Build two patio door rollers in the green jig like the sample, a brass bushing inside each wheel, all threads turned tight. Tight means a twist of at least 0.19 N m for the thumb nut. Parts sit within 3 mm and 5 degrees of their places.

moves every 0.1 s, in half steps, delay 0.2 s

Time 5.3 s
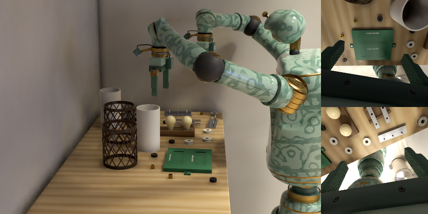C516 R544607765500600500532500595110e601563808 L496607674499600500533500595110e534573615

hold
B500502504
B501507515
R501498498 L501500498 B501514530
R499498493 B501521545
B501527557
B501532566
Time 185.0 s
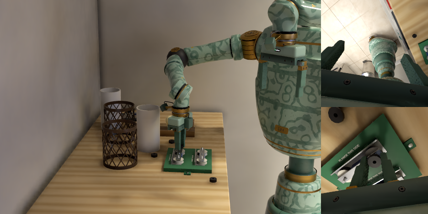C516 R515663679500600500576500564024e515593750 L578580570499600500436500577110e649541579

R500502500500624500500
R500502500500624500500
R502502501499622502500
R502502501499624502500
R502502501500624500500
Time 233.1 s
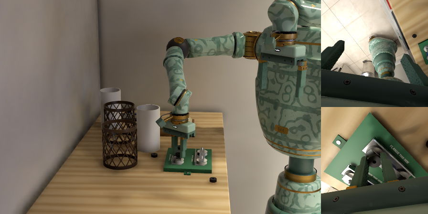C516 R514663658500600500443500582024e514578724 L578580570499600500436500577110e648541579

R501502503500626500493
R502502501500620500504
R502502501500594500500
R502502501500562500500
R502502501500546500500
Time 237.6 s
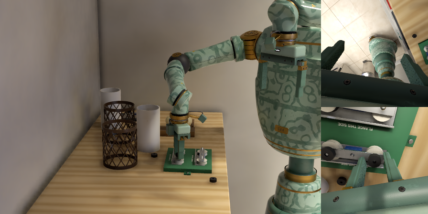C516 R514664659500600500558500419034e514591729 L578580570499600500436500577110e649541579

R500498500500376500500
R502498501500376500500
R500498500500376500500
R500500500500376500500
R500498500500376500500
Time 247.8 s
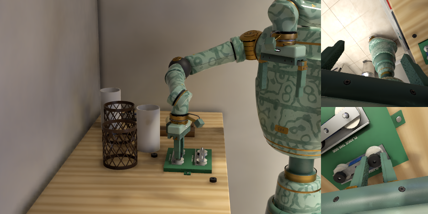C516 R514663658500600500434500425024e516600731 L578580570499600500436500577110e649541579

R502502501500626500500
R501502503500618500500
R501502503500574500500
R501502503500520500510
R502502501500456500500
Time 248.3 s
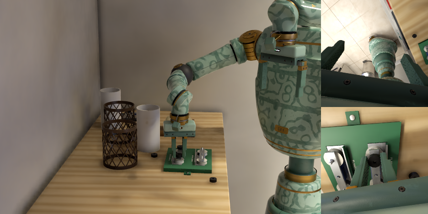C516 R514663658500600500401500511024e519606731 L578580569499600500436500577110e649541579

R500498500500406500500
R500496500500380500500
R500496500500376500500
R502498501500376500500
R500498500500376500500
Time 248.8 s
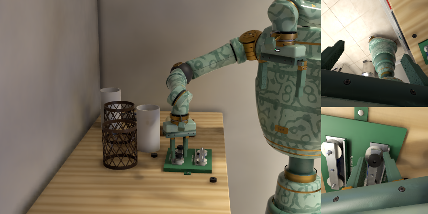C516 R514664659500600500419500442034e517601731 L578580570499600500436500577110e648541579

R500498500500374500500
R500498500500374500500
R502498501500376500500
R502498501500378500500
R500498500500376500500
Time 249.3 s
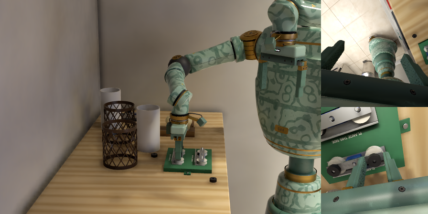C516 R514664659500600500507500400034e515594730 L578580570499600500436500577110e649541579

R500498500500376500500
R500498500500376500500
R500500500500376500500
R500498500501376498500
R502498501501376498500
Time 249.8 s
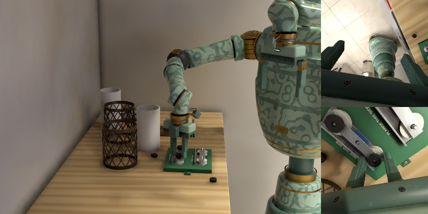C516 R514664658500600500596500472034e514588728 L578580570499600500436500577110e649541579

R502498501500374500500
R499500502500376500500
R499498502500376500500
R500498500500376500500
R500498500500376500500
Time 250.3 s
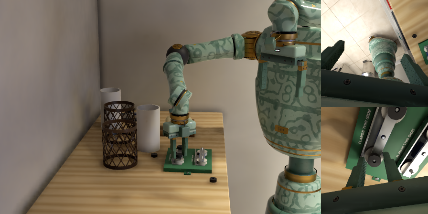C516 R514664659500600500575500566034e514583726 L578580570499600500436500577110e649541579

R502500501500376500500
R502498501500376500500
R502498501500376500500
R500498500502376501500
R500500500502384501500
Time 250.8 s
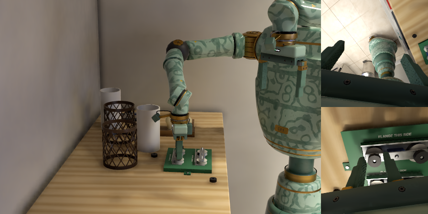C516 R514663659500600499473500596034e514578725 L578580570499600500436500577110e649541579

R500498500500426500500
R502500501501472498500
hold
R500500500500500500500
R500498500499510502484
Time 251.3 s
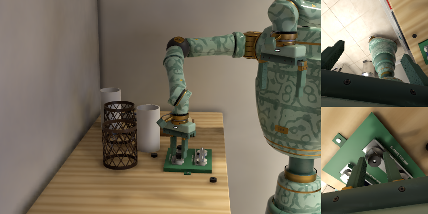C516 R514663659500600500419500559034e514576723 L578580570499600500436500577110e649541579

R502500501500550500500
R502500501500594500500
R502500501500618500500
R502502501500624500500
R502502501498626499500
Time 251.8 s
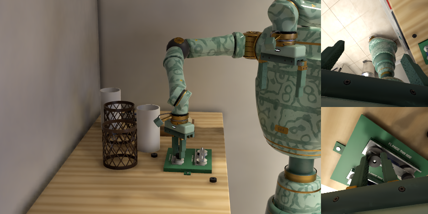C516 R514663659500600500452500588024e514578724 L578580570499600500436500577110e648541579

R502502501498626499500
R502502501500624500500
R502502501500624500500
R502502501499624502500
R502502501499626502500
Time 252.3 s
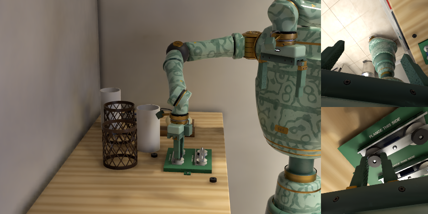C516 R514663659500600500558500581024e514582726 L578580570499600500436500577110e649541579

R500502500500624500500
R500502500498618499500
R500502500500592500500
R500502500499562502500
R500502500499546502500
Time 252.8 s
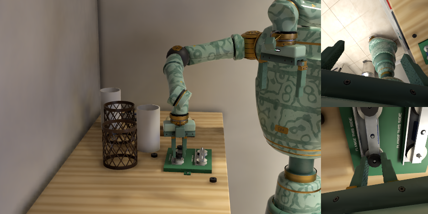C516 R514663659500600500598500481024e514587728 L578580570499600500436500577110e649541579

R500502500500540500500
R500502500500540500500
R500502500500546500500
R500502500500574500500
R500502500499604502500
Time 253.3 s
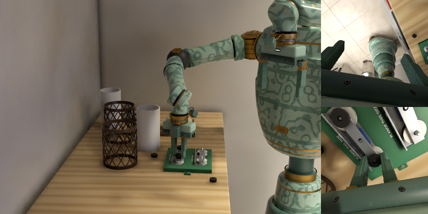C516 R514663659500600500583500444024e514589728 L578580570499600500436500577110e649541579

R500502500500620500500
R501502503500624500500
R501502503500624500500
R501502503500624500500
R502502501500624500500
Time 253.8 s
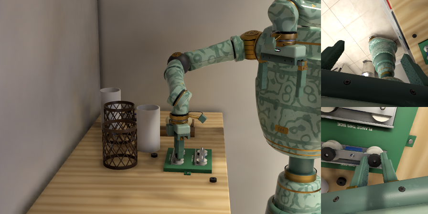C516 R514663658500600499506499400024e515595730 L578580570499600500436500577110e649541579

R502502501500626500500
R502502501500624500500
R501502503500624500500
R501502503500624500500e514536504
R501502503500616500500
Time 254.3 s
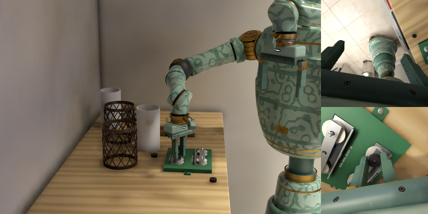C516 R514663658500600499413500451024e517601731 L578580570499600500436500577110e649541579

R501502503500574500500
R501502503500522500510
R501502503500456500500
R501500503500406500500
R500496500500382500500
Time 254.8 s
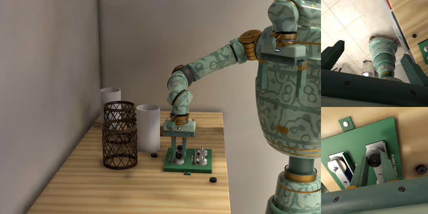C516 R514664659500600500400500502034e519605731 L578580570499600500436500577110e649541579

R500496500500378500500
R500496500500376500500
R500498500500376500500
R500498500500376500500
R500498500500378500500
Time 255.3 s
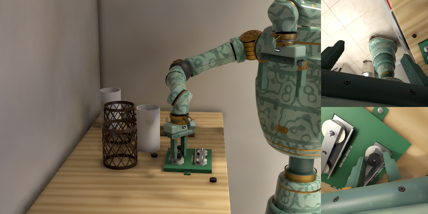C516 R514663659500600500451500413034e516598731 L578580570499600500436500577110e649541579

R502498501500378500500
R502500501500376500500
R502500501500378500500
R500498500500378500500
R500498500500376500500
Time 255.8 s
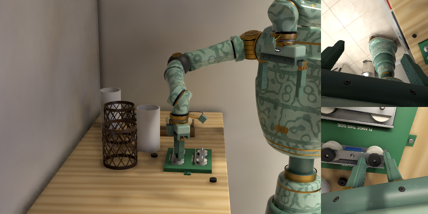C516 R514664659500600500547500411034e515592729 L578580570499600500436500577110e649541579

R500498500500376500500
R500498500500376500500
R502498501500378500500
R502500501500378500500
R500498500500378500500
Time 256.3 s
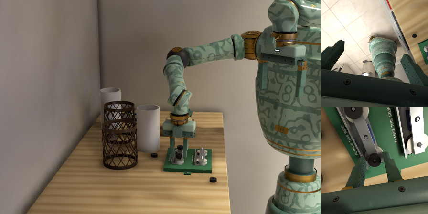C516 R514663659500600500599500513034e514586727 L578580570499600500436500577110e649541579

R499498502500376500500
R500498500500376500500
R500500500500376500500
R502500501502386501500
R502498501500428500500
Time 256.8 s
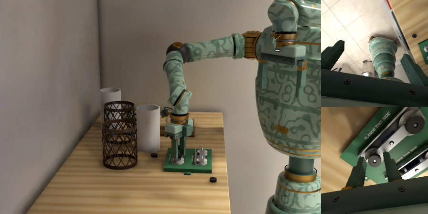C516 R514664659500600499532501595034e514581726 L578580570499600500436500577110e649541579

R502498501500472500500
hold
hold
R500500500500550500483
R500500500500598500500
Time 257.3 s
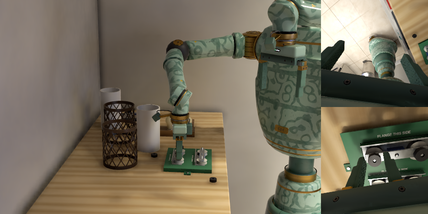C516 R514663659500600500500500600034e514579725 L578580570499600500436500577110e649541579

R499500502500622500500
R501502503500624500500
R502502501500624500500
R502502501500622500500
R502502501500622500504
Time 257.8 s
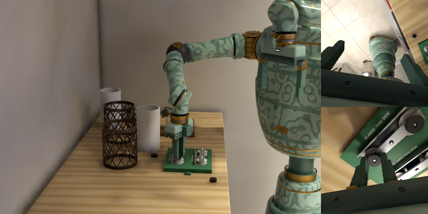C516 R514663659500600500584500554024e514584726 L578580570499600500436500577110e649541579

R502502501500618500500
R502502501500590500500
R502502501500560500500
R502502501500544500500
R502502501500542500500
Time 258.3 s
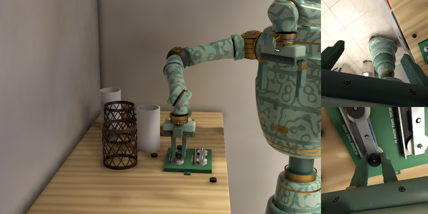C516 R514663658500600500595500469024e514588728 L578580570499600500436500577110e649541579

R502502501500540500500
R502502501500544500500
R502502501499572502500
R502502501499598502500
R502502501500588500500
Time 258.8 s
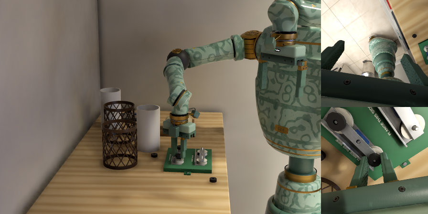C516 R514663658500600500578500437024e514590729 L578580570499600500436500577110e649541579

R502502501500562500500
R500500500500480500500
hold
hold
hold
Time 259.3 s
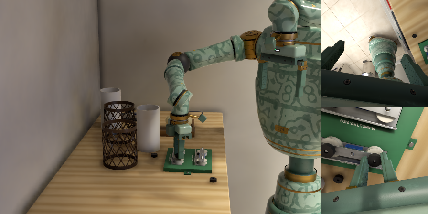C516 R514664659500600500552500414024e515591729 L578580570499600500436500577110e649541579

hold
R500500500499512502490
R500500500499526502500
R500500500500534500500
R502500501500536500500
R502500501500536500500
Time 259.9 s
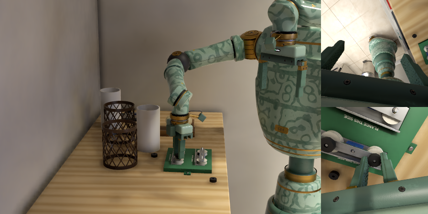C516 R513664658499600500542500409024e515592729 L578580570499600500436500577110e649541579

R502500501500534500500
R502500501500528500500
R500500500500518500500
R500500500500514500500
R500500500500512500500
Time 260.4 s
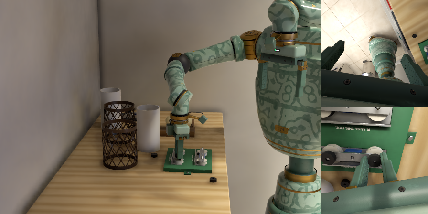C516 R514664658499600500515500401024e515594729 L578580570499600500436500577110e649541579

R500500500500512500500
R502500501500514500500
R502500501500522500500
R502500501500530500500
R500500500500532500500
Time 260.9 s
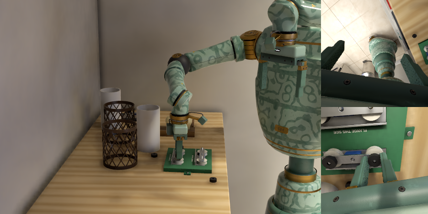C516 R514664658500600500504500400023e515594730 L578580570499600500436500577110e649541579

R499500502500534500500
R499500502500536500500
R499500502500536500500
R499500502499528502500
R499500502499520502500
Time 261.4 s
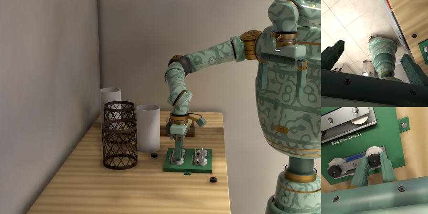C516 R514664658500600500475500403023e516596730 L578580569499600500436500577110e649541579

R501500503500514500500
R500500500500500500500
hold
hold
hold
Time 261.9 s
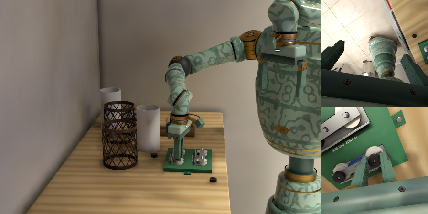C516 R513664658499600500465500406022e516597730 L578580570499600500436500577110e649541579

hold
R501500503500498500512
hold
R500498500
R500486500
R500472500500498500510
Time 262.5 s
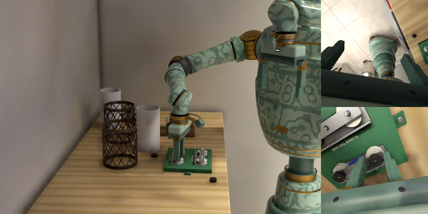C516 R513664659499600500466500406034e516597730 L578580570499600500436500577110e649541579

R496468505500486500500
R491470511502468501500
R480478520504448502500
R472486525506430501500
R471492526508420501500
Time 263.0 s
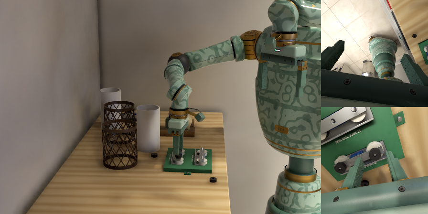C516 R512657660499600500481500402044e514591732 L578580570499600500436500577110e649541579

R473494525508416501500
R476496524507416499500
R477498523508416497500
R475500522510416498500
R476498520510418498500
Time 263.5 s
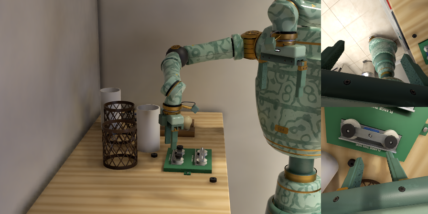C516 R504656667496600506557507418044e513585734 L578580570499600500436500577110e649541579

R478498521509418495500
R477500523509418495500
R476502524511416496500
R477502523511416494500
R474504524512418492500
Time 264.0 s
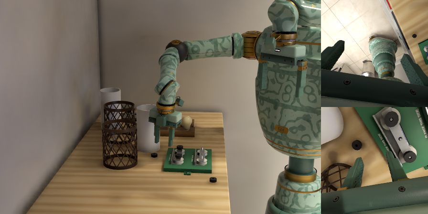C516 R498656672493599510598509480044e512580735 L578580570499600500436500577110e649541579

R473512525512418492500
R478520521510428493500
R484528517508444492500
R493524512506466496500
R498512505503486499500
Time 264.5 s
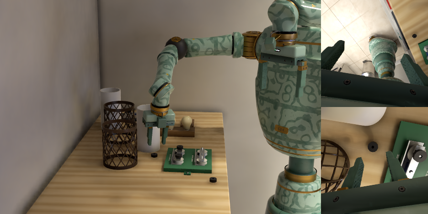C516 R492659677491599514591502541044e512579735 L578580570499600500436500577110e649541579

hold
hold
R502506501508476506500
R503516503515456511500
R500526504511466509500
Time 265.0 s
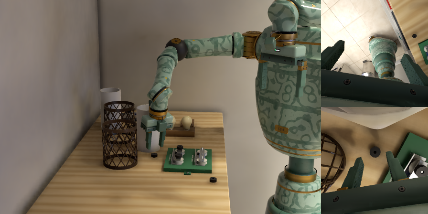C516 R491663679489598516583500555044e512579734 L578580570499600500436500577110e649541579

R497532507
R494532508500498500500
R497526507
R498516504
R499508502500500500470
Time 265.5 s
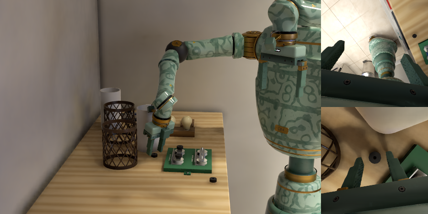C516 R491670680483597519574500567044e513582732 L578580570499600500436500577110e649541579

hold
hold
hold
R502496501
R503480497
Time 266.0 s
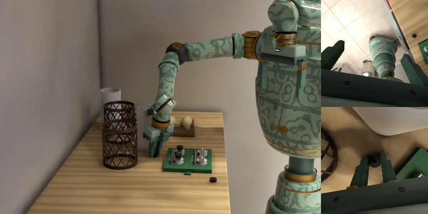C516 R490671680483597519574500567023e513583732 L578580570499600500436500577110e649541579

R510460493500496500500
R524432486500480500500
R542414484499466497500
R567430488499456497500
R589460496499450497500
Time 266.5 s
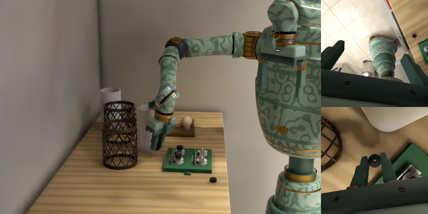C516 R497657677480597515562500579023e512575734 L578580570499600500436500577110e649541579

R611484501501442498500
R623496504501438498500
R623508504502442501500
R609518505502454501500
R573524504500474500500
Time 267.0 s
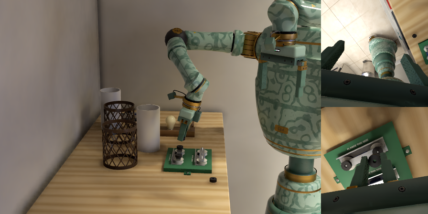C516 R522654678475597505520500598023e512569735 L578580570499600500436500577110e648541579

R536522503500490500500
R513514501500496500500
hold
R502500501
hold
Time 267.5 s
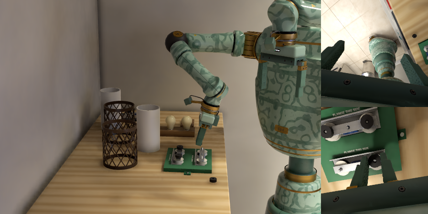C516 R532658678474596502507500600023e513572731 L578580570499600500436500577110e648541579

R502500501
R512506499
R519510497
R516510498
R506508501500502500500
R502506501500512500500
R499504502498524499500
